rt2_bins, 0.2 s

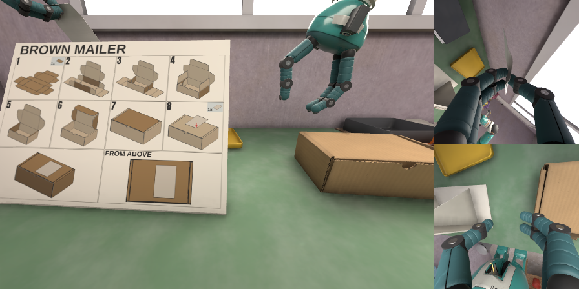R 518 -160 1015, 1 34 -94, -7 -94 -34, 44, tips 0 -31 145, 12 30 147, -12 30 147. L 676 387 1205, 66 -58 -48, 59 0 81, 0, tips 0 8 144, 12 -5 146, -12 -6 146. Base. Head 0 22. Camera 200 0 1048, 93 0 -37, 0 -100 0

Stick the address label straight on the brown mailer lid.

0 128 128 128 128 128 128 166 128 128 128 128 128 128 128 128 128 128 128 128 128 128 128 254 128 128 128 128 128 128 128 128 128 128 127 128 128 128
